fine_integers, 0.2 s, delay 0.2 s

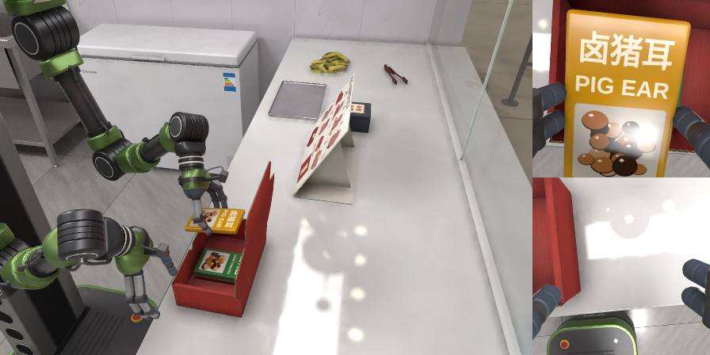R 538 -218 958, 34 0 -94, 0 -100 0, 93, tips 0 -56 145, 12 54 147, -12 54 146. L 564 36 944, 30 0 -95, 0 -100 0, 79, tips 0 48 145, 12 -49 147, -12 -49 146. Base. Camera 887 -710 1661, -19 78 -60, 97 23 -1
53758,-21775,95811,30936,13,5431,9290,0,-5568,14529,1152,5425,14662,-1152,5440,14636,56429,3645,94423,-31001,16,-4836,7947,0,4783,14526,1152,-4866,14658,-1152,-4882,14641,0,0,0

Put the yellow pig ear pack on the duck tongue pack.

54619,-23088,95822,30714,217,6497,9338,0,-5640,14524,1152,5455,14656,-1151,5447,14630,59344,-1043,88954,-31146,-114,-3945,6452,0,3118,14437,1151,-3341,14570,-1151,-3462,14571,-2,11,1
